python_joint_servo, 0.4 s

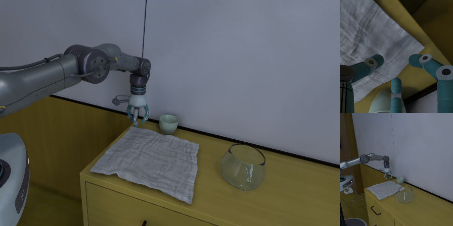R joints -32 69 37 72 -28, 500 280 802, 3 2 -100, 49 87 3, 37, tips 0 -25 123, 22 13 123, -22 13 123. Torso joints 531. Camera 229 -391 1180, 49 77 -41, 87 -48 13
arm.servo_j([-0.564, 1.196, 0.650, 1.261, -0.491])
arm.gripper.move(0.037)
arm.move_thumb(0.000, -0.025, 0.123)
arm.move_index(0.022, 0.013, 0.123)
arm.move_middle(-0.022, 0.013, 0.123)
torso.move(0.531)

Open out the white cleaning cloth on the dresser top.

arm.servo_j([-0.578, 1.225, 0.617, 1.278, -0.176])
arm.move_thumb(0.000, -0.025, 0.124)
arm.move_index(0.022, 0.012, 0.123)
arm.move_middle(-0.022, 0.012, 0.123)
